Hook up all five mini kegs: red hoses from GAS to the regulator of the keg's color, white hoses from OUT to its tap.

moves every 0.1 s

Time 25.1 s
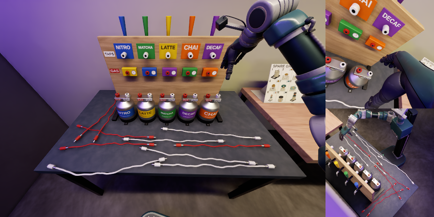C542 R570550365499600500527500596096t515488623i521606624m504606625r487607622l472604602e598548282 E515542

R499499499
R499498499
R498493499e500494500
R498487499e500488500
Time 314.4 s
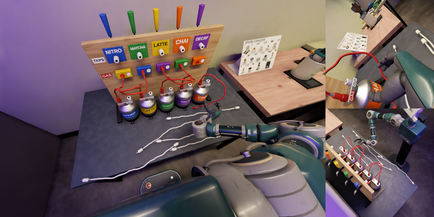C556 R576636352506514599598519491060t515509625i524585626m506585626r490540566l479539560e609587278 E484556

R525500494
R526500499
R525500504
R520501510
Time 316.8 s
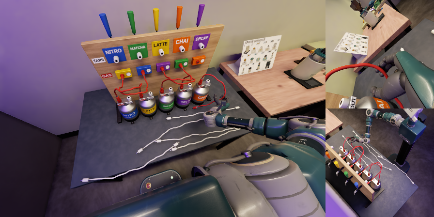C556 R594639367506514599598519491030t515522625i524568625m506565626r490540566l479539560e611581278 E484556

Rt500506500i500495500m500494500
Rt500506500i500495500m500494500
Rt500506500i500495500m500494500
Rt500506500i500495500m500495500
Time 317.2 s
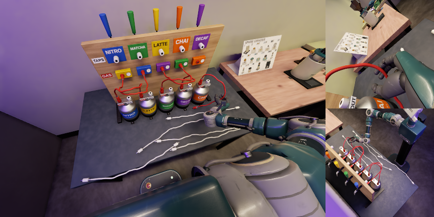C556 R594639367506514599598519491016t515529625i524562625m506558626r490540566l479539560e611581278 E484556

Rt500506500i500495500
Rt500506500i500495500
Rt500506500
Rt500507498i499497499m500497498r500500499l500500499
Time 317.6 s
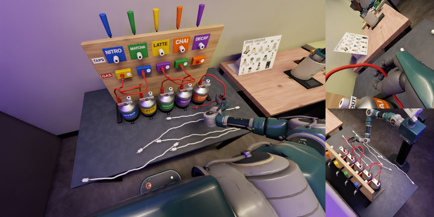C556 R594639367506514599598519491005t515536625i524556626m506556626r490540566l479539560e611581278 E484556

R501498499t500503500i500499500m500500499r500501500
R505496499t500501500
R511494500m500502501
R516493501
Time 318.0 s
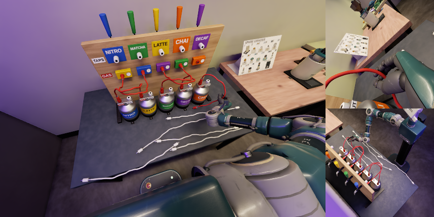C556 R598637367506514599598519491003t515538625i524556626m506556625r490541566l479539559e612579277 E484556

R520492502l500500501
R522492504
R522493505
R522494506
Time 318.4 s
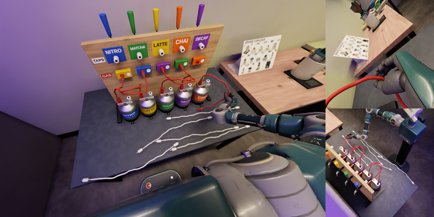C556 R607634369506514599598519492003t515538625i524556626m506556625r490541566l479539560e615573276 E484556

R522495507
R521497508
R521497510
R521498511t499501499r500499500
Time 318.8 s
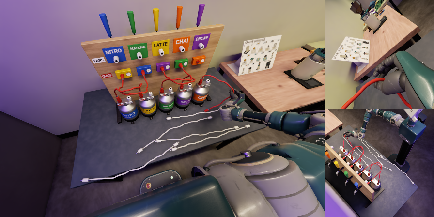C556 R617633374506514599598519492005t515536625i524556626m506556625r490541566l479539560e616570276 E484556

R521499511
R520501511r499499500
R519501512
R518502513t500505499
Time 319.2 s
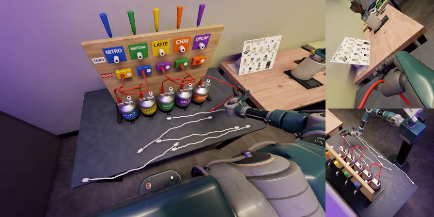C556 R626634380506514599598519492008t514533625i524556626m506556625r490540566l478539560e615571276 E484556

R518502513t501507499
R515503511t501509498r500500499
R513502507t502511498
R509500502t502513497
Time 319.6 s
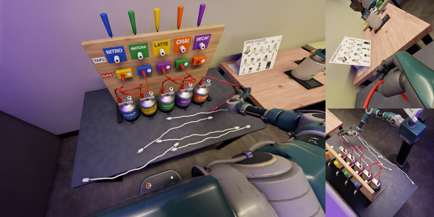C556 R630635385506514599598519491011t514530626i524556626m506556625r490540566l478539560e614575278 E484556

Rt502515497
Rt502516497r501500500
R505500497t503517496
Rt503518496
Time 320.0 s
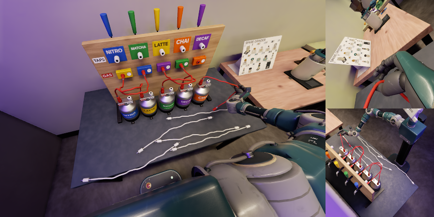C556 R631635385506514599598519491009t514532625i524556626m506556625r490540566l479539560e614575278 E484556

R505499497t503519495
R502495495500500499500t503519495
R499491493500499497500t503518495
R497489493501498493500t502517495
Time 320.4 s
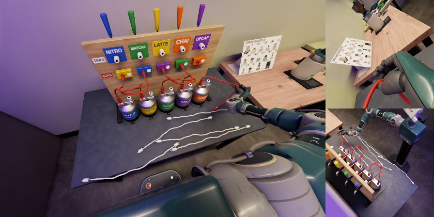C556 R629633384506515599598515492003t515538624i524556626m506556625r491540566l479539560e614574278 E484556

R496488493501498489500t502516495r499500500
R494487493500498486500
R492486492499497485500t501511496
R491485492500497484500t501508497
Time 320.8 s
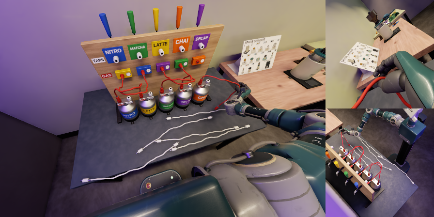C556 R625627382506515599600495494000t516546622i524556626m506556625r490540566l479539560e615573277 E484556

R490485493500497483500t500505498
R489485493500497483500t500503499r500499499
R489485493500497484500t500501500
R490487494500497486500t500499500
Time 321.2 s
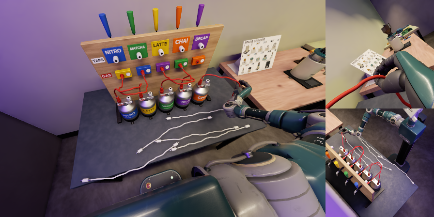C556 R621621380506514599596470498000t516546622i524556626m506556625r490540566l478539560e615571277 E484556

R490488494500498488500t500498501
R491489495500499492500t500497501
R492490496500499496500t499496501
Rt499495501r500501501
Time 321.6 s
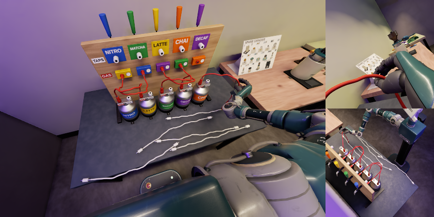C556 R618617378506514599592461500000t515542623i524556626m506556625r490540565l478539560e615569276 E484556

R498497498t499495501
Rt500496501
Rt500497501
hold
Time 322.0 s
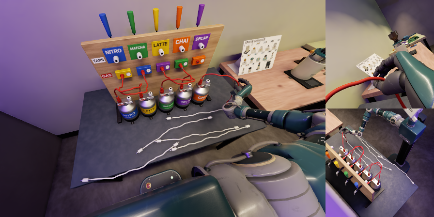C556 R618617378506514599592461500004t515537624i524556626m506556625r490540566l478539560e616569276 E484556

hold
hold
hold
Rt501501500
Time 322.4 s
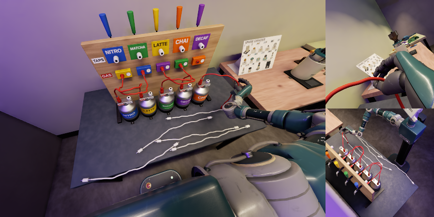C556 R618617378506514599592461500005t514536625i524556626m506556625r490540566l478539560e616569276 E484556

hold
hold
hold
Rt500501499
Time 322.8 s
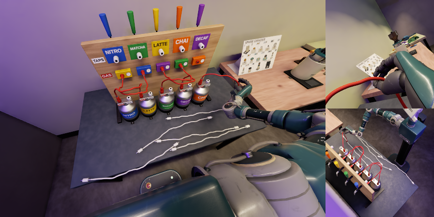C556 R618617378506514599592461500004t515537625i524556626m506556625r490540566l478539560e616569276 E484556

hold
Rt500501499
hold
hold
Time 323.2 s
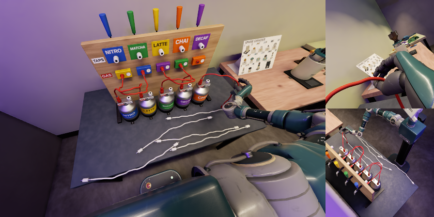C556 R618617378506514599592461500003t515538624i524556626m506556625r490540566l478539560e616569276 E484556

hold
hold
hold
Rt500500501
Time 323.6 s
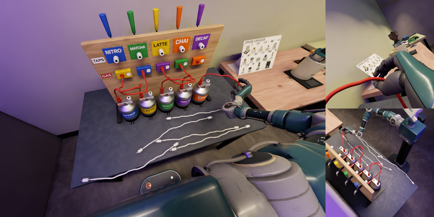C556 R618617378506514599592461500003t515538624i524556626m506556625r490540566l478539560e616569276 E484556

hold
hold
hold
hold
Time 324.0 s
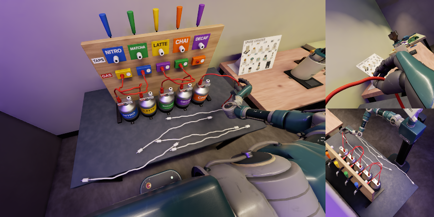C556 R618617378506514599592461500003t515538625i524556626m506556625r490540566l478539560e616569276 E484556

hold
hold
hold
hold
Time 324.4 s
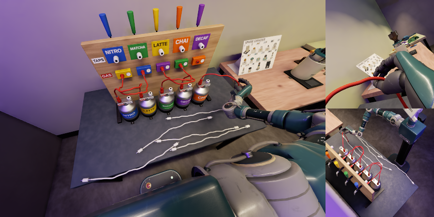C556 R618617378506514599592461500003t515538625i524556626m506556625r490540566l478539560e616569276 E484556

hold
Rt500501499
hold
hold
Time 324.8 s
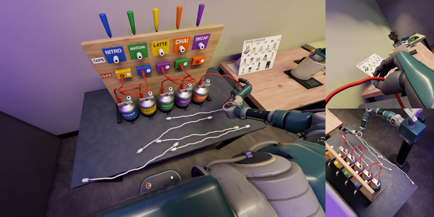C556 R618617378506514599592461500003t515539624i524556626m506556625r490540566l478539560e616569276 E484556

hold
hold
Rt500499500
hold
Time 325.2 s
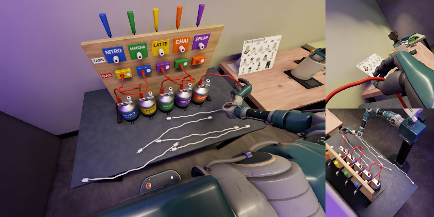C556 R618617378506514599592461500003t515538624i524556626m506556625r490540566l478539560e616569276 E484556

hold
hold
hold
hold
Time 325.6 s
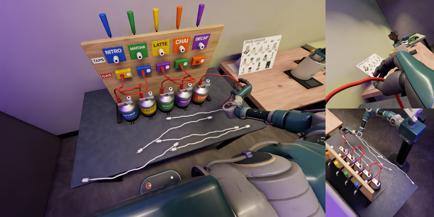C556 R618617378506514599592461500004t515537624i524556626m506556625r490540566l478539560e616569276 E484556

Rt501500501
hold
Rt501501501
Rt500501500
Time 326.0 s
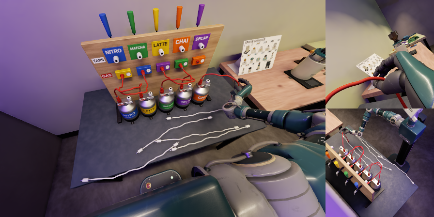C556 R618617378506514599592461500004t515537625i524556626m506556625r490540566l478539560e616569276 E484556

hold
hold
hold
hold
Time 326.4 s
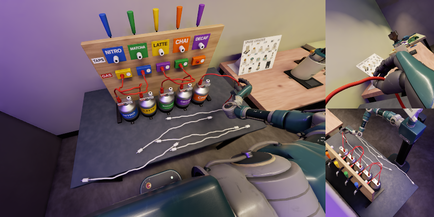C556 R618617378506514599592461500003t515538625i524556626m506556625r490540566l478539560e616569276 E484556

hold
Rt500501499
hold
hold
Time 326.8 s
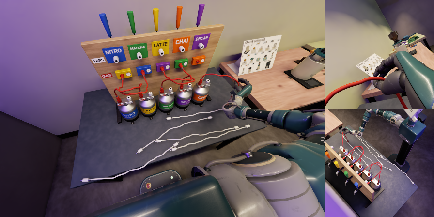C556 R618617378506514599592461500002t515539624i524556626m506556625r490540566l478539560e616569276 E484556

hold
Rt500499500
hold
hold
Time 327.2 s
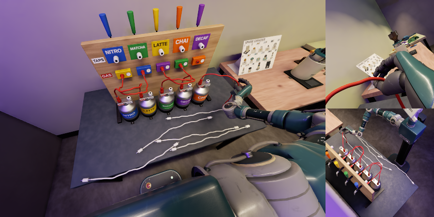C556 R618617378506514599592461500003t515538624i524556626m506556625r490540566l478539560e616569276 E484556

hold
hold
hold
hold
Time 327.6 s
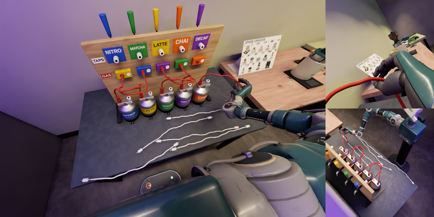C556 R618617378506514599592461500004t515537624i524556626m506556625r490540566l478539560e616569276 E484556

hold
Rt500500501
hold
hold
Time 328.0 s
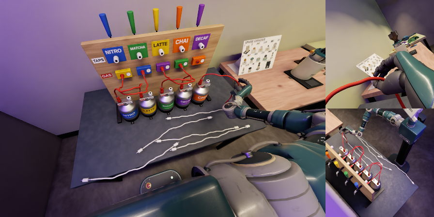C556 R618617378506514599592461500004t515537625i524556626m506556625r490540566l478539560e616569276 E484556

Rt500501500
hold
hold
hold
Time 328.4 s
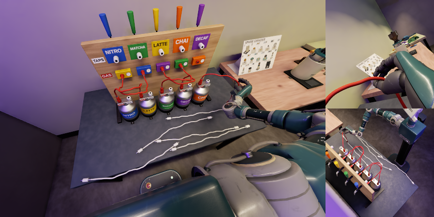C556 R618617378506514599592461500004t515537625i524556626m506556625r490540566l478539560e616569276 E484556

Rt500501499
hold
hold
hold
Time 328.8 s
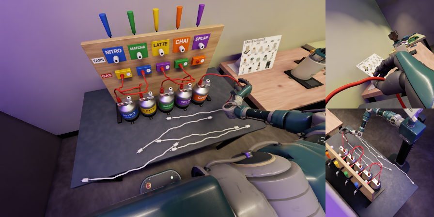C556 R618617378506514599592461500003t515538624i524556626m506556625r490540566l478539560e616569276 E484556

hold
hold
hold
hold
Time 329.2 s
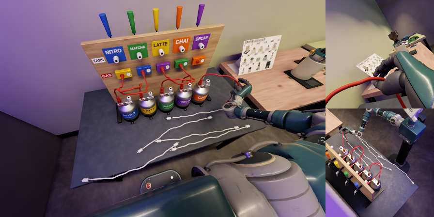C556 R618617378506514599592461500003t515538624i524556626m506556625r490540566l478539560e616569276 E484556

hold
hold
hold
hold
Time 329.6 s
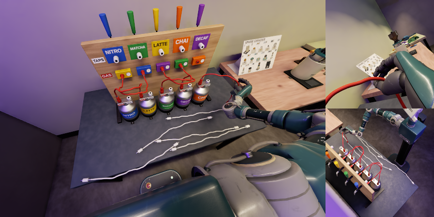C556 R618617378506514599592461500003t515538624i524556626m506556625r490540566l478539560e616569276 E484556

Rt500500501
hold
hold
Rt501500500
